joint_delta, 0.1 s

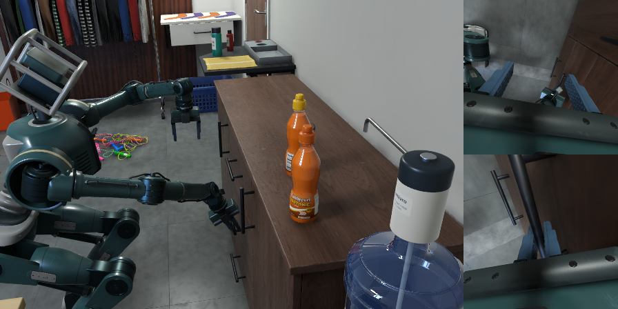R joints 72 -9 -118 38 -110 46 -24, 620 24 402, 46 0 -89, 89 0 46, 12. L joints 95 51 -79 98 96 -104 -42, 467 255 715, -2 0 -100, 100 0 -2, 84. Torso joints 55. Base. Camera 449 -1266 1374, 12 89 -44, 99 -15 -4

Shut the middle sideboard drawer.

R506506501510500503502520 L500501500501500500501500
